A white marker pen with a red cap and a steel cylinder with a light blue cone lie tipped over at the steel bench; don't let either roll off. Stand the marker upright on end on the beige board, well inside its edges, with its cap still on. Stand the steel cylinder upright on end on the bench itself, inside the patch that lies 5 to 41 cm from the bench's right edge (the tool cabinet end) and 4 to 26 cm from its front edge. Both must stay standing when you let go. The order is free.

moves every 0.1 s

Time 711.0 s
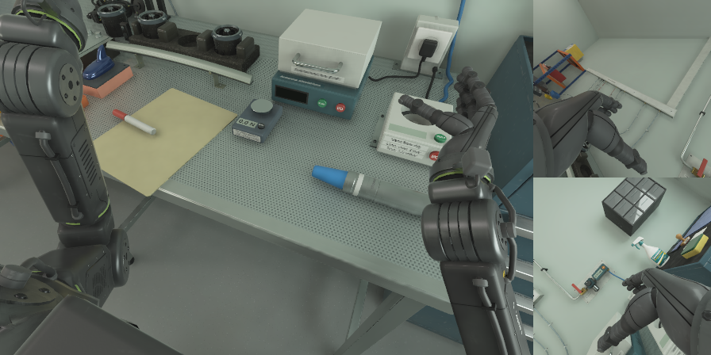C550 R559557338460483590591483537081t513490603i518589604m503590605r489590602l476588586e578618238 L450521361560486578577538448081t513510603i518411604m503411605r489410602l476412586e432610299

R500499499 L500499498
R501503496498499498500t500506501i500494501m500494500r500494500l500496502
R501508493495498494500t500511501i500489501m500488500r500488500l500491504
R502515489492496490500t500507501i500494501m500489500r500489500
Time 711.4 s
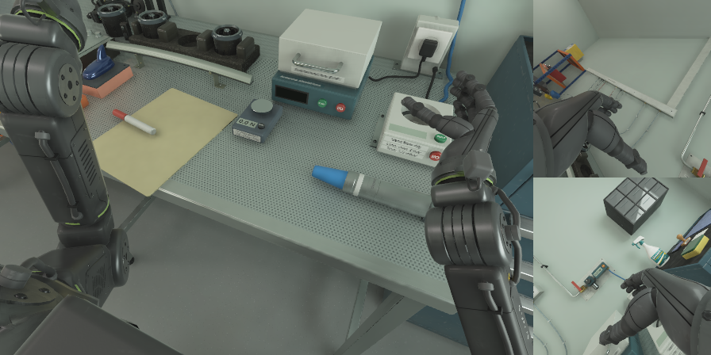C550 R559558337458487590590481539070t513498605i518580606m503581605r490581602l476581589e580617237 L450521361560486578577538448081t513510603i518411604m503411605r489410602l476412586e432610299

R503520486489494486500t500505500i500496500m500495500r500496500l500495502
R504523484487493484500t500505500i500498500r500498500 L501499499
R504524484485493482500t501518501i500490501m500497500e547475478
R503524485485492482500t500501500i500498500m500499500e546471481
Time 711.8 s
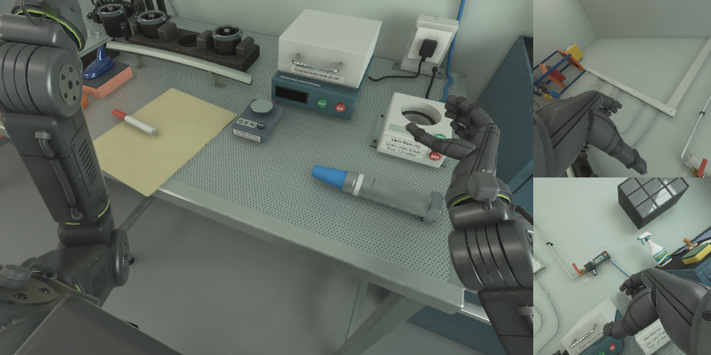C550 R560567333452508587583472548054t513509605i518574606m503577605r490578602l476578590e592613231 L450521361560486578577538448081t513510603i518411604m503411605r489410602l476412586e431610299

R502523487484492481500t500510500i500496500m500496500e544469484
R502522488484492481500t499493499i500503499m500501500e539468488
R501521490484492481500t500494499m500501500e535467491
R500520491484492481500m500501500e531467495
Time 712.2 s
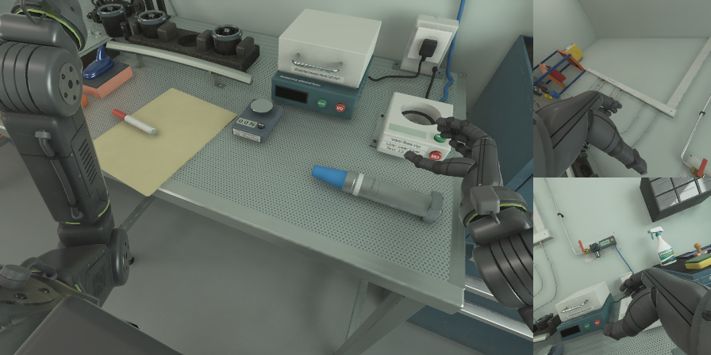C550 R560575329449533579572465561060t513504605i518576605m503577605r490577602l476578590e605603226 L450521361560486578577538448081t513510603i518411604m503411605r489410602l476412586e431610299

R500520492484492481500e527467498
R500519494484492481500
R499517495484492481500
R499516497484492482500
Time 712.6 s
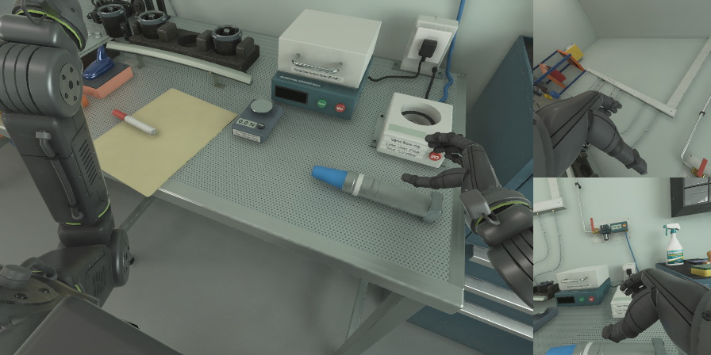C550 R560581327451553569560463571062t513502604i518577605m503577605r490577602l476578590e612594226 L450521361560486578577538448081t513510603i518411604m503411605r489410602l476412586e431610299

R498515498484492482500
R498513499485493483500
R498511500486493483500
R497510500488494485500
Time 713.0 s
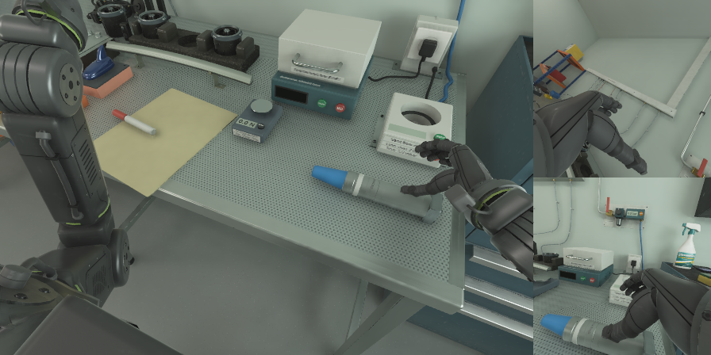C550 R559587327459575553546466582062t513502604i518577605m503577605r490577602l476578590e616587231 L450521361560486579577538448081t513510603i518411604m503411605r489410602l476412586e431610299

R497508501490495487500
R498505501493496491500
hold
R500501499498499498500
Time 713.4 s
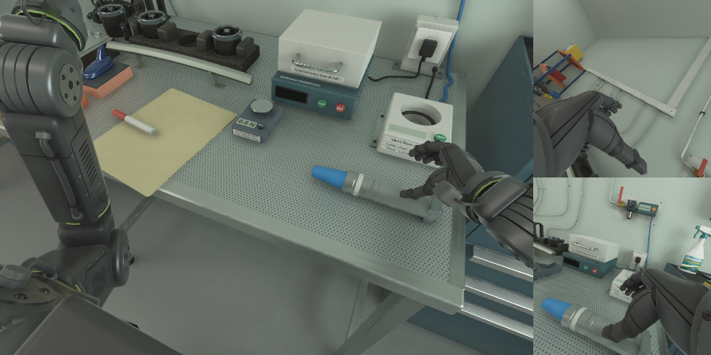C550 R559589327465582545539469587062t513502604i518577605m503577605r490577602l476578590e616584235 L450521361560486578577538448081t513510603i518411604m503411605r489410602l476412586e431610299

R500500499
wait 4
R500499498
hold
hold
hold
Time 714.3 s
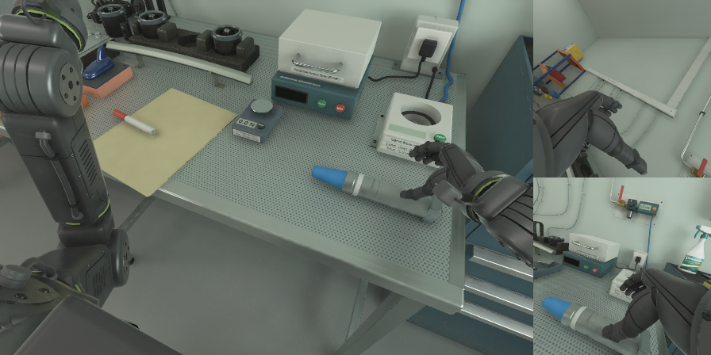C550 R559589327465582545539469587062t513502604i518577605m503577605r490577602l476578590e616584235 L450521361560486578577538448081t513510603i518411604m503411605r489410602l476412586e431610299

R498507501
R496515502
R495523504e495509501
R494527505
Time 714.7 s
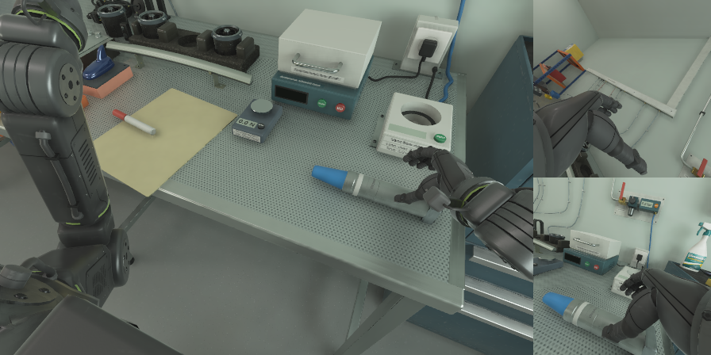C550 R558594328465582545539469587062t513502604i518577605m503577605r490577602l476578590e615586235 L450521361560486578577538448081t513510603i518411604m503411605r489410602l476412586e431610299

R495528505
R495528505
R496525504
R496522503
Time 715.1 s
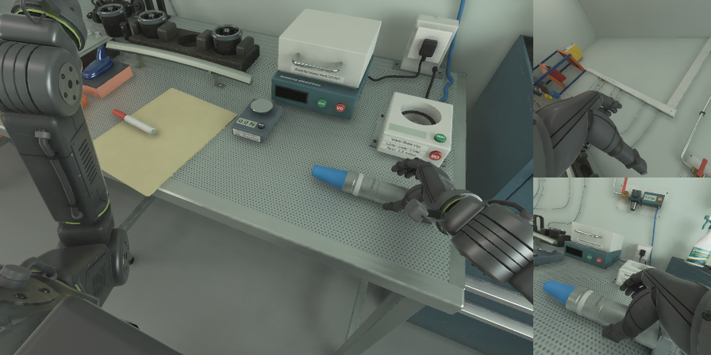C550 R556603330465582545539469587062t513502604i518577605m503577605r490577602l476578590e613590234 L450521361560486578577538448081t513510603i518411604m503411605r489410602l476412586e431610299

R497518502
R498514501
R499509500
hold
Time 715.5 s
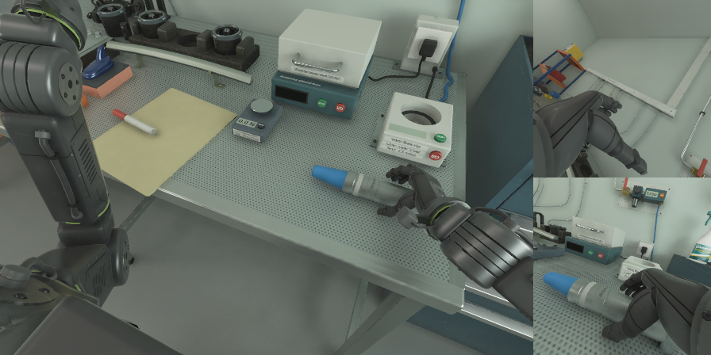C550 R556607331465582545539469587062t513502604i518577605m503577605r490577602l476578590e611592234 L450521361560486578577538448081t513510603i518411604m503411605r489410602l476412586e431610299

hold
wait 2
R500499500t500506500i500495500m500495500r500495500l500490502
R500499501
Rt500506500i500495500m500495500r500495500l500492501
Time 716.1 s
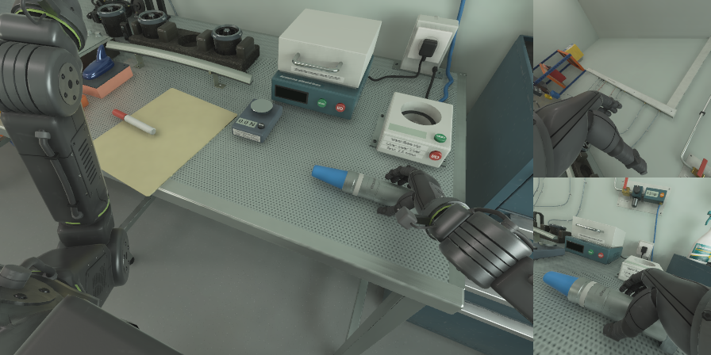C550 R556608331465582545539469587054t513506604i518573605m503573605r490574602l476571592e611593234 L450521361560486578577538448081t513510603i518411604m503411605r489410602l476412586e431610299

Rt500505500i500495500m500495500r500495500l500495500
Rt500505500i500495500m500495500r500495500l500495500
R500499499t500505500i500495500m500495500r500495500l500495500
Rt500504500i500495500m500495500r500495500l500495500
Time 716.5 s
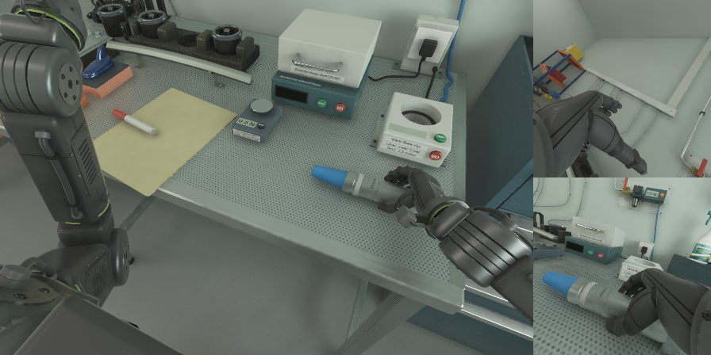C550 R556607331465582545539469587043t513511604i518567605m503567605r490568602l476565592e611593234 L450521361560486578577538448081t513510603i518411604m503411605r489410602l476412586e431610299

Rt500499500i500495500m500495500r500495500l501500500
Rt500499500i501500500m500495500r500495500
Rt500507500i500497500m500499500r500495500l500499500
Rt501521497i500491499m500496499l500499500
Rt502532491i499484496m500493497r500496499l500499500
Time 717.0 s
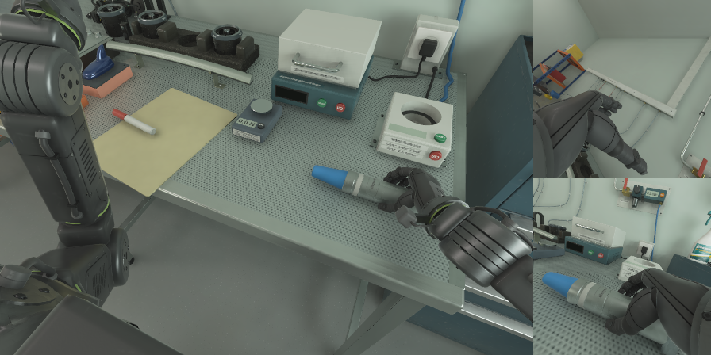C550 R556607331465582545539469587039t513512605i518564605m503564606r489562603l477564592e611593234 L450521361560486578577538448081t513510603i518411604m503411605r489410602l476412586e431610299

Rt503534489i499483496m500491497r500495499l500498500
Rt503534489i499481495m500489497r500494499
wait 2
Rl501498500
hold
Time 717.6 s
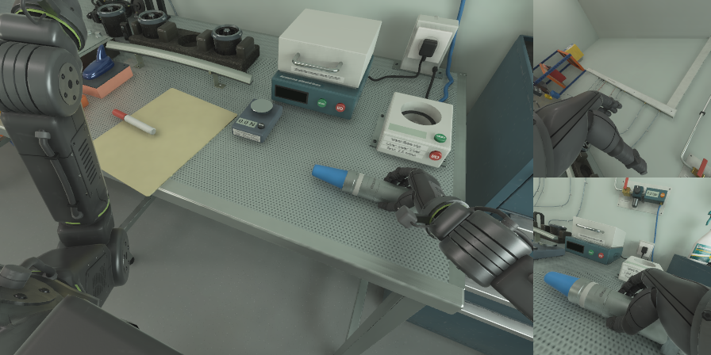C550 R556607331465582545538469587037t513514605i517564605m503564605r489562603l477563592e611593234 L450521361560486578577538448081t513510603i518411604m503411605r489410602l476412586e431610299

R500494499501499499500
R499486499502496496500
R498477499505493493500
R498470499508489490500t501534488r501494499l500499500
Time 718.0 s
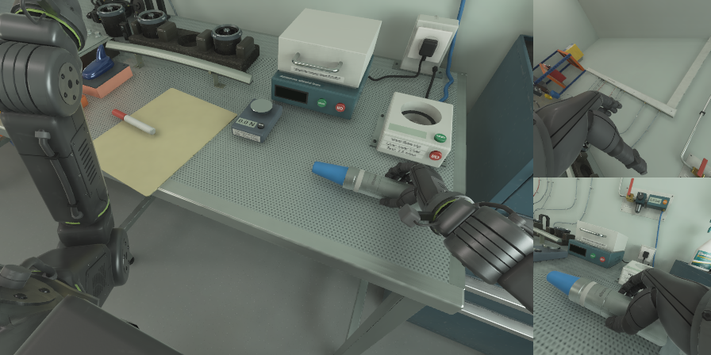C550 R555603331467583546533465588037t514514605i517564605m503563605r489561603l477562592e612591235 L450521361560486578577538448081t513510603i518411604m503411605r489410602l476412586e431610299

R497468499510486487500
R497469499511484485500
R496471499511484484500e512477501
R496474499511483484500
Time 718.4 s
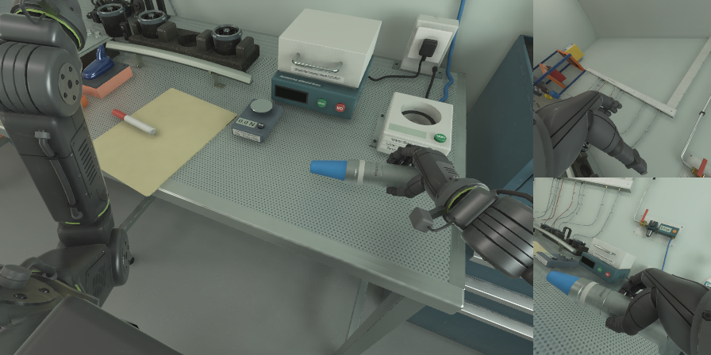C550 R554594331472582550511451587037t514513605i517564605m503563605r489561603l477562592e615585235 L450521361560486578577538448081t513510603i518411604m503411605r489410602l476412586e431610299

R496475499511483485500
R496477499511483485500
R496478499512483485500
R496479499512483484500t500535488r501494498l499499500
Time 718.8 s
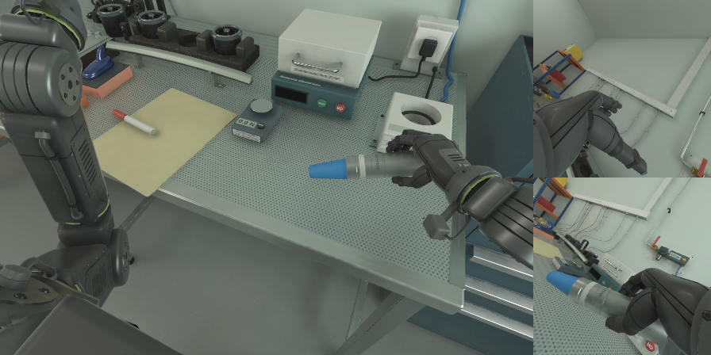C550 R553587332476580555486441579037t514513605i517564605m503563605r489561603l477562592e618578235 L450521361560486578577538448081t513510603i518411604m503411605r489410602l476412586e431610299

R496479499512483484500
R496480499512483484500
R496481499512483484500t499535488r501495499l500498500
R496482500512483485500
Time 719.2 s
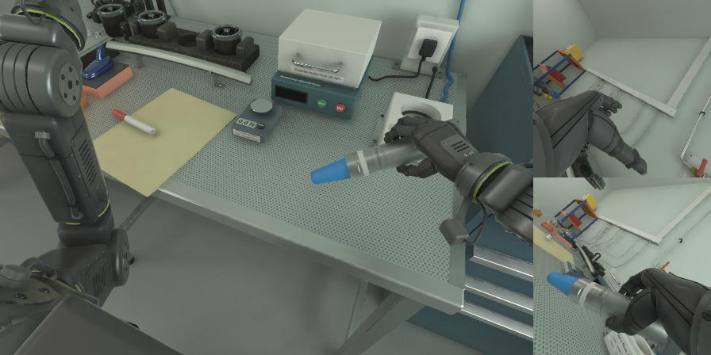C550 R552582332479577560463436568037t514513605i517563605m503563605r489561602l476561592e621571235 L450521361560486578577538448081t513510603i518411604m503411605r489410602l476412586e431610299

R496483500511483485500
R496484499511483485500
R496484499511483484500
R496485499512483484500
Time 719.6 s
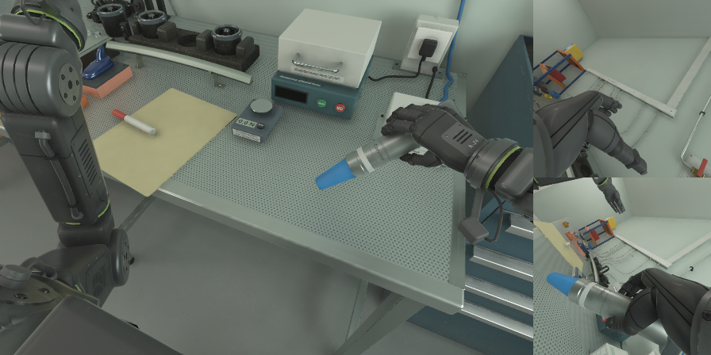C550 R550577333479572566438438548037t514513605i517563605m503563605r490561602l476561592e622561236 L450521361560486579577538448081t513510603i518411604m503411605r489410602l476412586e431610299

R496486499512483484500
R496487500512483484500
R497488500511483484500
R497490500511484484500
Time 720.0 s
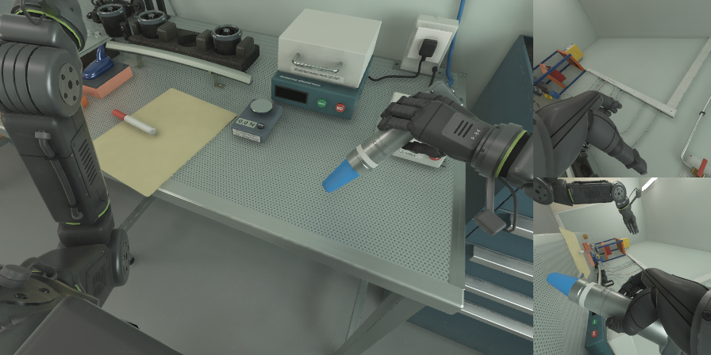C550 R549574333478566572421445526037t514513605i517563605m503563605r490561602l476561592e622544238 L450521361560486579577538448081t513510603i518411604m503411605r489410602l476412586e431610299

R498491499511484484500t498535488i500482496l501498500e486448510
R497493498511483484500e485459511
R497495499511483484500e485464511
R497496499511483484500
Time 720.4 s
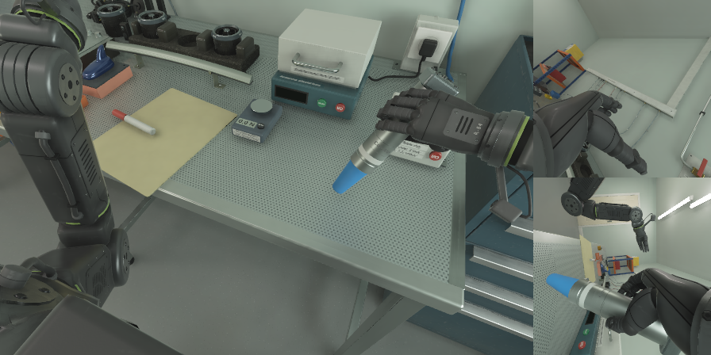C550 R548572334475561576409458504037t513513605i518563605m503563605r490561602l477561592e618530241 L450521361560486579577538448081t513510603i518411604m503411605r489410602l476412586e431610299

R497498499511483484500
R497499499511483483500
R497501499511483484500
R498502500511484484500
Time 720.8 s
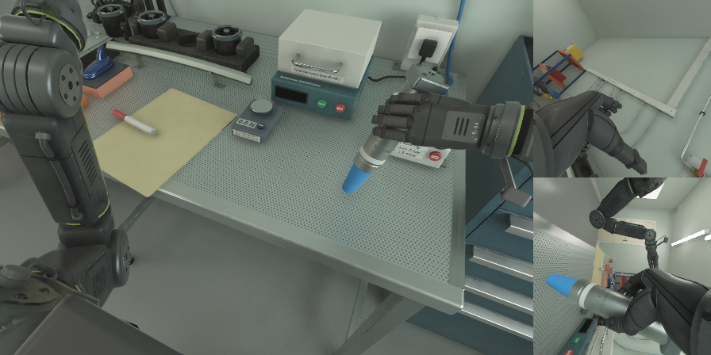C550 R547572334471556578405476482037t513513605i518563605m503563605r490561602l477561592e613522244 L450521361560486579577538448081t513510603i518411604m503411605r489410602l476412586e431610299

R498504500511484485500
R498506499510485486500
R499506499509487488500e494500509
R499506498508489489500e497503507
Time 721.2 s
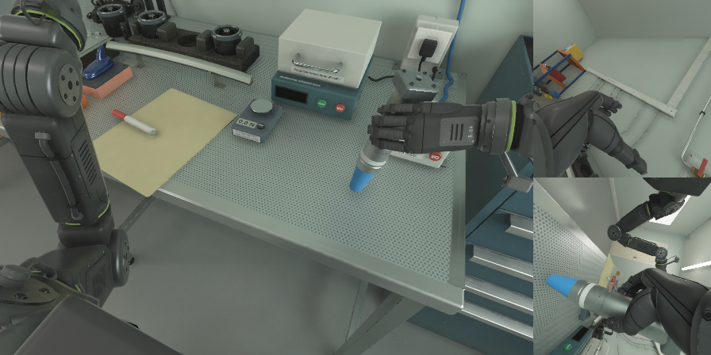C550 R547574334467552579406491466037t513513605i518563605m503563605r490561602l477561592e611520248 L450521361560486579577538448081t513510603i518411604m503411605r489410602l476412586e431610299

R500505498506492492500t497535488m501491497e498503506
Re498502505
hold
hold
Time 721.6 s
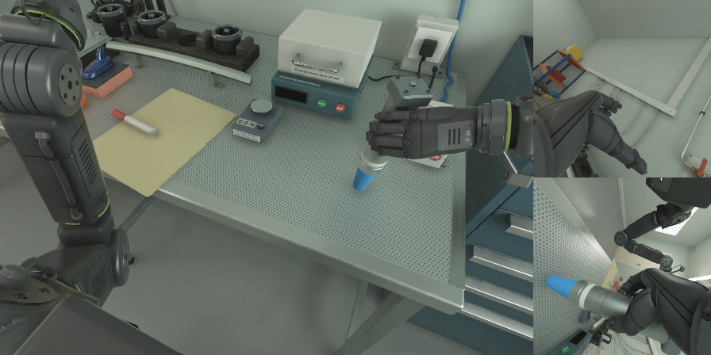C550 R546575334465551579409500459037t513513605i518563605m503563605r490561602l477561592e610521249 L450521361560486578577538448081t513510603i518411604m503411605r489410602l476412586e431610299

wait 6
R500499498499500499500
R500500498498500498500
R500502498496500497500e496497504
R500503499495500497500
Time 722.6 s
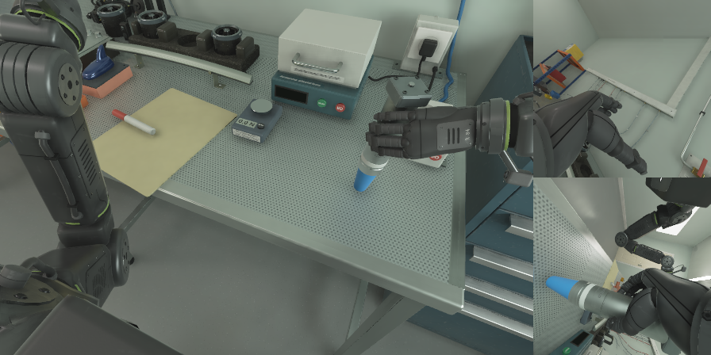C550 R546576334466553578409500459037t513513605i518563605m504563605r490561602l477561592e609519249 L450521361560486578577538448081t513510603i518411604m503411605r489410602l476412586e431610299

R500504499496500497500
R500503499497500498500
R499503498
R500502498
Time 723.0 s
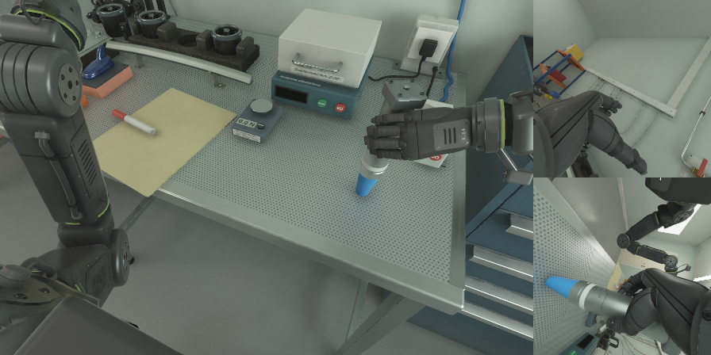C551 R546577334467557575409501459037t512513605i518563605m504563605r490561602l477561592e608519250 L450521361560486578577538448081t513510603i518411604m503411605r489410602l476412586e431610299

R500502498
R500502498
R500502498
R500503498t499534488l502498500
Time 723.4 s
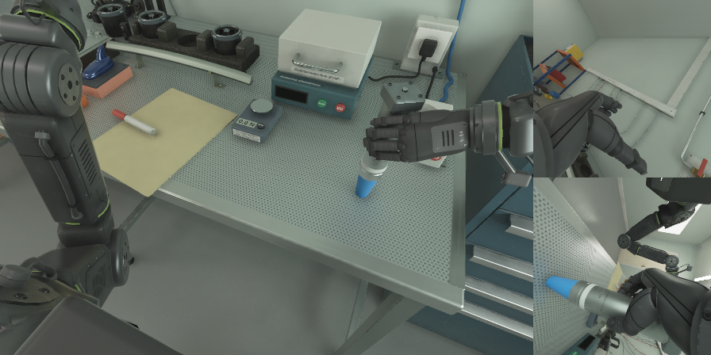C550 R546578334467557575409501459037t512513605i518563605m503563605r490561602l476561592e608519251 L450521361560486578577538448081t513510603i518411604m503411605r489410602l476412586e431610299

R500504499
R500499499m501491498l502499500
hold
Rl500500499
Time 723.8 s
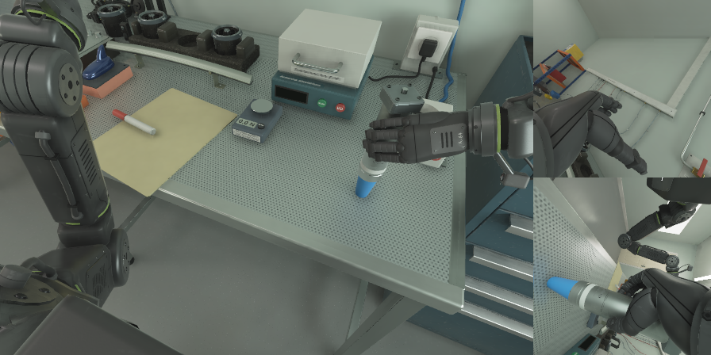C550 R546579334467557575409501459037t512513604i518563605m504563605r490561602l478562592e609520251 L450521361560486578577538448081t513510603i518411604m503411605r489410602l476412586e431610299

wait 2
Rl501498500
Rt500533490i499483496m500491498r500495499
Rt499517497i500492499m500496499r500498499l500499500
Rt500499500i501500500m501500500r501500500l500501500
Ri500501500m500501500r500501500
R500500499t500499500i500502500m500502500r500502500l500502500
Rt499499500i500502500m500502500r500503500l500503500
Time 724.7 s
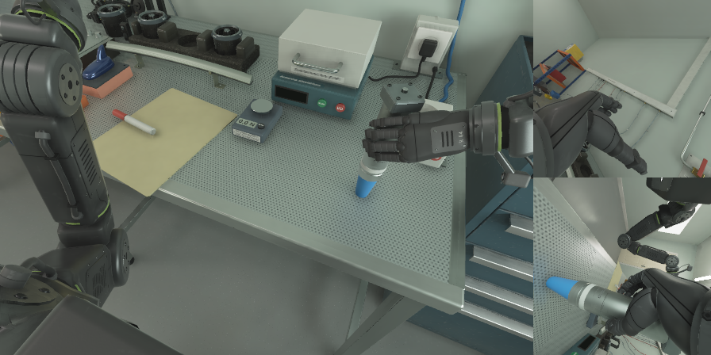C550 R546579334467557575409501459042t512511605i518565606m504565605r490563602l477563591e609520251 L450521361560486578577538448081t513510603i518411604m503411605r489410602l476412586e431610299

Rt500498500i500503500m500503500r500503500l500504500
Rt500493500i500508500m500508500r500509500l500510500
Rt500490500i499511500m500512500r500513500l500511500
Rt500493500i499508500m499508500
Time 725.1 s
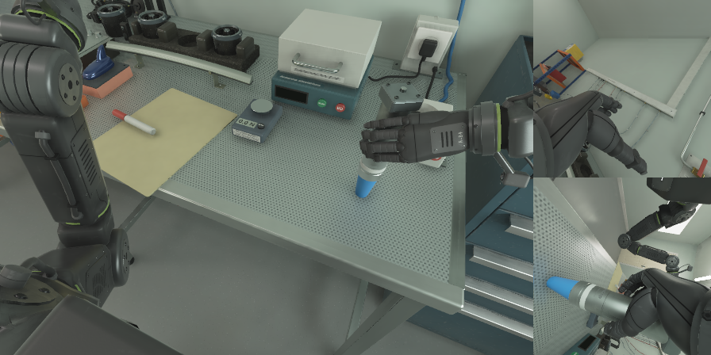C550 R546579334467557575409501459056t512504605i518574606m504573606r490572603l477574592e608520251 L450521361560486578577538448081t513510603i518411604m503411605r489410602l476412586e431610299

Ri500503500l501502500
Rl500502499
Rt501500500
hold
Rt500501500
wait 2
R504496491
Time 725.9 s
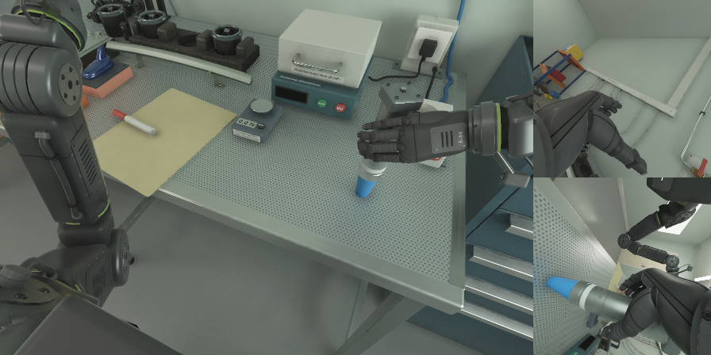C550 R546579334467557575409501459062t512502605i518577606m503577606r490577602l477576591e608520251 L450521361560486578577538448081t513510603i518411604m503411605r489410602l476412586e431610299

R508493483e511501483
R512489472e518504472
R516486465e522506463
R520481461e523506455
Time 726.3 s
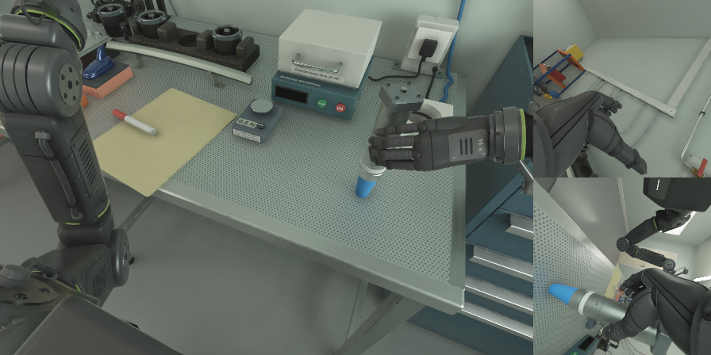C550 R550576327467557576409501460062t512502605i518577606m503577606r490577602l477576591e613520243 L450521361560486578577538448081t513510603i518411604m503411605r489410602l476412586e431610299

R524478459e522507450
R527474460e520510448
R530472462e518513448
R530471466e515517453
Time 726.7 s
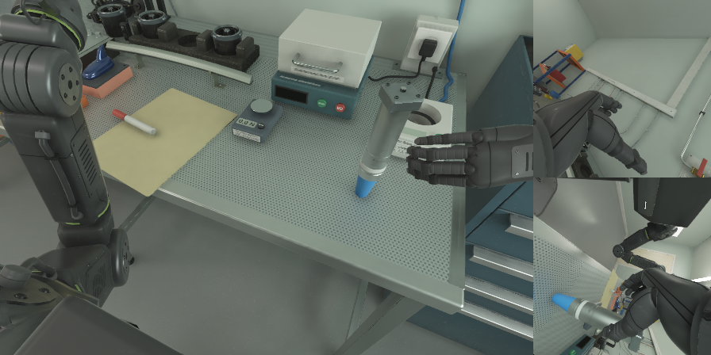C550 R558568315467556576409501460062t512502605i518577606m503577606r490577602l477576591e620523227 L450521361560486578577538448081t513510603i518411604m503411605r489410602l476412586e431610299

R529472470e512519459
R527475474e509519466
R523478478e507518472
R516485485
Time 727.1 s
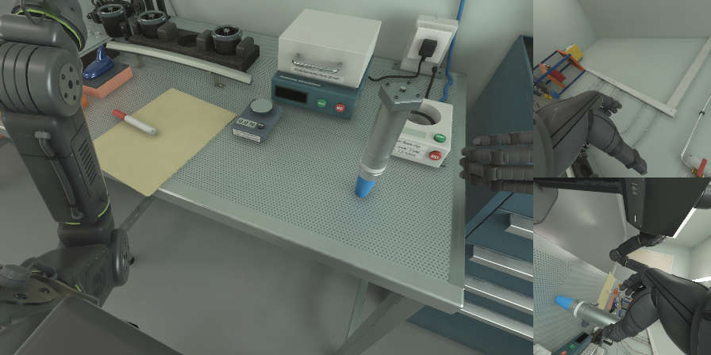C550 R566561307467556576409501459062t512502605i518577606m503577606r490578602l477576591e623529214 L450521361560486578577538448081t513510603i518411604m503411605r489410602l476412586e431610299

hold
R503496497
hold
R500499499
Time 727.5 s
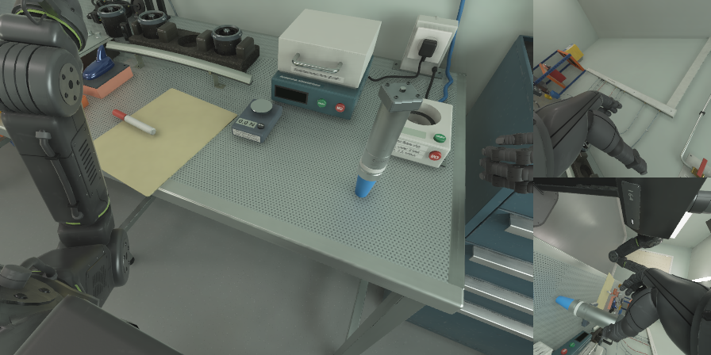C550 R569558304467557575409501459062t512502605i518577606m503577606r490578602l477576591e624530212 L450521361560486578577538448081t513510603i518411604m503411605r489410602l476412586e431610299

hold
Lm500501500
Li498500500m500513500r500507501l500501501
Li497500500m500540488r500532497l501517506
Li496500500m501546471r501553476l505544499
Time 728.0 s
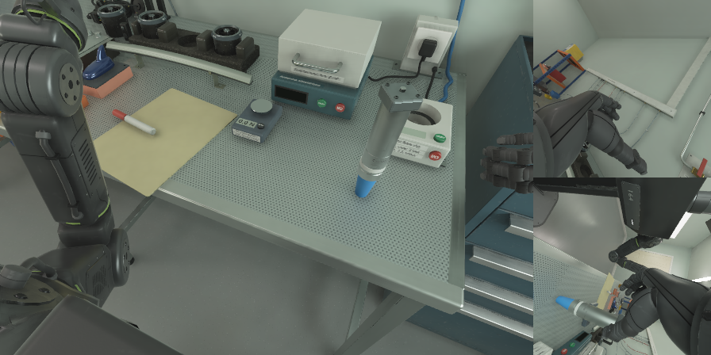C550 R569558304467557575409501459062t512502605i518577606m503577606r490578602l477576591e624531212 L450521361560486578577538448072t513510603i515411604m503440599r490433602l477424591e431610299

Li497500500m502534461r502545460l506552476
Lm502514470r501521460l504534460
Ll501510469
Lr500500494l500499485
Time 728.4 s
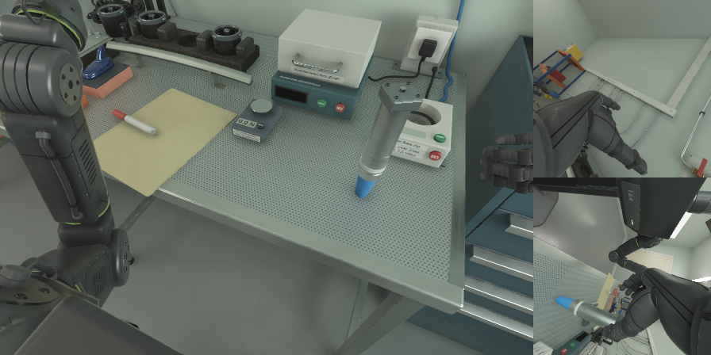C550 R569558304467557575409501459062t512502605i518577606m503577606r490578602l477576591e624531212 L450521361560486578577538448061t513511603i513411604m505463564r491466559l482468555e431610299

Lr500500498
L500501500500500501500r500500498
L503506507497499508500
L509517518493498521500e482494498
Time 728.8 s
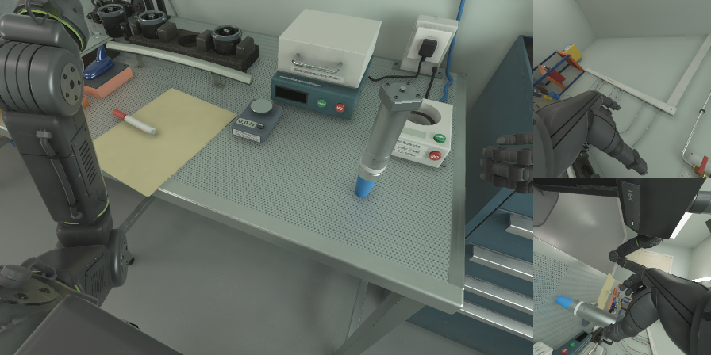C550 R569558304467557575409501459062t512502605i518577606m503577606r490578602l477576591e624531212 L451522361560487579576539448061t513511603i513411604m506463563r491466556l482467551e431610299

L514534533488497537500e468488496
L516554546483497554500e455481493
L511576554479499569500e444472491
L499595556476501582500e437462489
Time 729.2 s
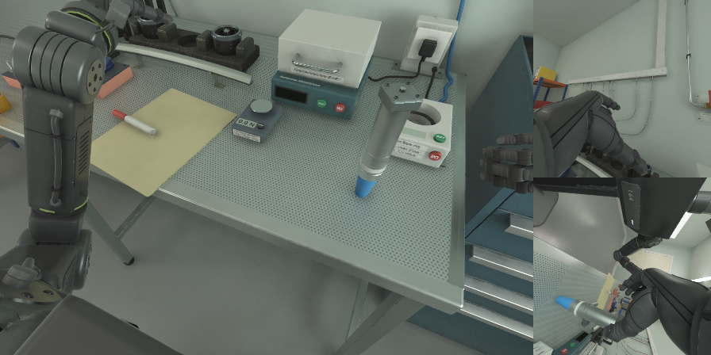C550 R569558304467557575409501459062t512502605i518577606m503577606r490578602l477576591e624531212 L456542377549538578544566440061t513511603i513411604m506463563r491466556l482467551e419605297

L479610552473504589500e435452488
L457614544471507592500e438443489
L437609532470509589500e445438490
L423594520471511582500e455437493
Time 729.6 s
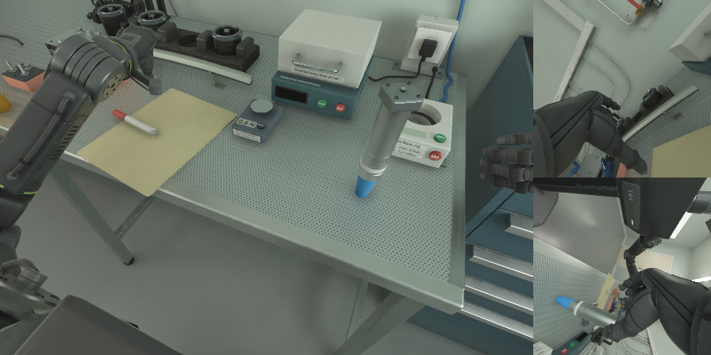C550 R569558304467557575409501459062t512502605i518577606m503577606r490578602l477576591e624531212 L445575390498580560481559421061t513511603i513411604m506463563r491466556l482467551e399589294

L419574510473511571500e466441495
L426552503476510557500e476450497
L443531500482507541500
L464516498488504524500
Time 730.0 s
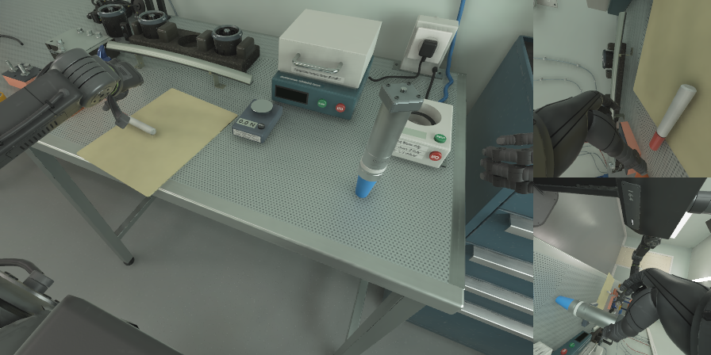C550 R569558304467557575409501459062t512502605i518577606m503577606r490578602l477576591e624531212 L418596392445573541446506416061t513511603i513411604m506463563r491466556l482467551e390573292

hold
hold
hold
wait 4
L500498498
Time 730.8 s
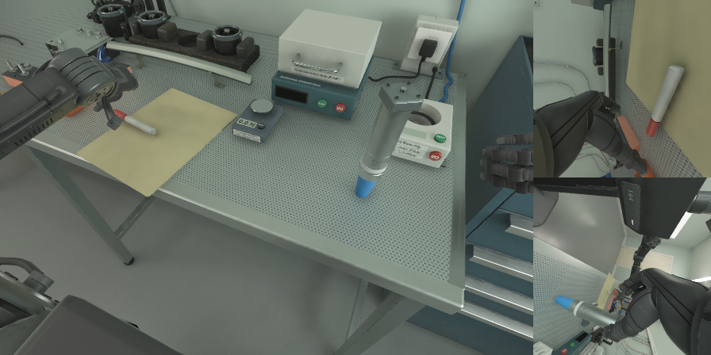C550 R569558304467557575409501459062t512502605i518577606m503577606r490578602l477576591e624531212 L415597392441571539445500417061t513511603i513411604m506463563r491466556l482467551e389570292

hold
hold
L500499498
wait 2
L498503499t500497501i500502501
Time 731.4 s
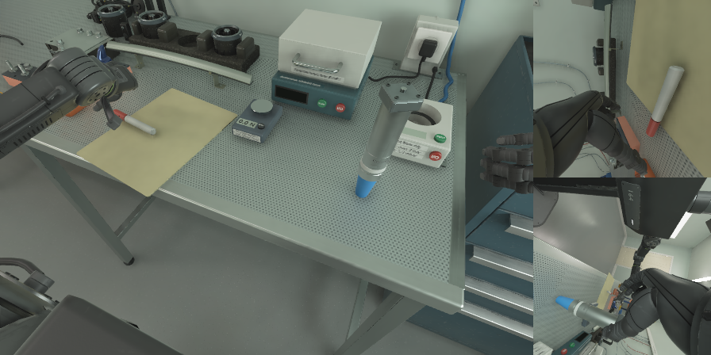C550 R569558304467557575409501459062t512502605i518577606m503577606r490578602l477576591e624531212 L415597392441571539445500417061t513511603i513411604m506463563r491466556l482467551e389570292

L497507500500500501500t500492501i500508501
L496511500t500489501i500511501
L496512501t500488500i500512500
L496513501t500489500
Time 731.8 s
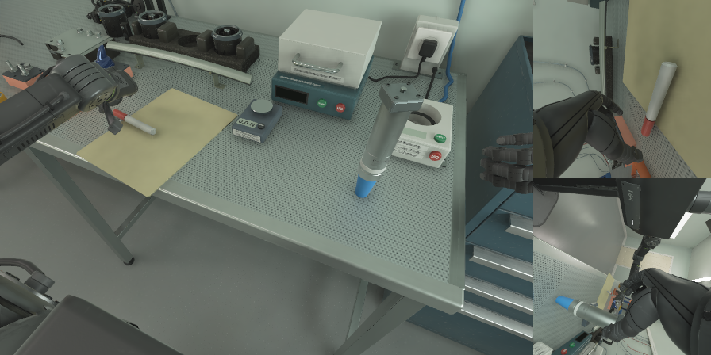C550 R569558304467557575409501459062t512502605i518577606m503577606r490578602l477576591e624531212 L414600392441571539445499417041t513497605i513425606m506463563r491466556l482467551e389571292

L496514501501500500500t500488500i500508499
L496515501t500493500i500511500
L496515501t500495500i500506500
L496514501t500497500i500505500
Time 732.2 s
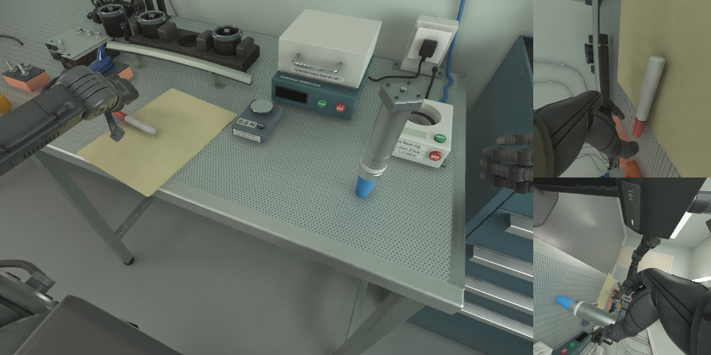C550 R569558304467557575409501459062t512502605i518577606m503577606r490578602l477576591e624531212 L412605393441571539445500417027t513488605i513435605m506463563r491466556l482467551e390574291

L497512501
L497511501t500497500
L498510500t500493499i500508499m500500499r500500499l500500499
L498508500t500499500i500501500
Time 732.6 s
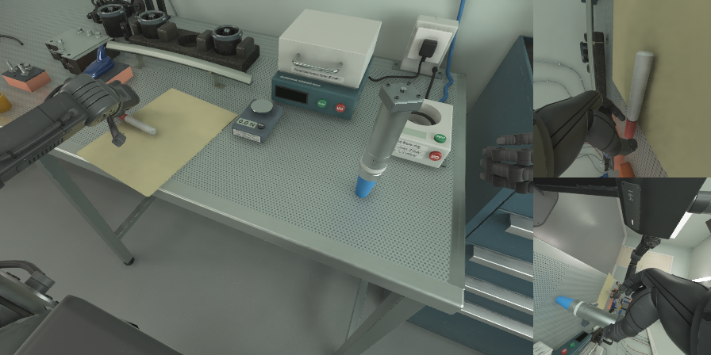C550 R569558304467557575409501459062t512502605i518577606m503577606r490578602l477576591e624531212 L411609394441570539445500417019t513483604i513440605m506463562r491466556l482467550e390576291

L499506499t500494499i500505499
L499503499t500502500i500496500
Lm500500501
hold
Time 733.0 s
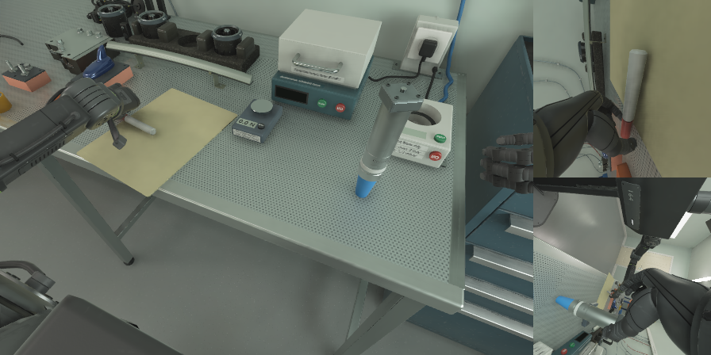C550 R569558304467557575409501459062t512502605i518577606m503577606r490578602l477576591e624531212 L411610394441570539445500417021t513484604i513437605m506463562r491466555l482467550e391577291

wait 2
L501498498t500497501i500501501
L502498496t500495500i500503500
Lt500495500i500504500
L501498497t500495500i500504500
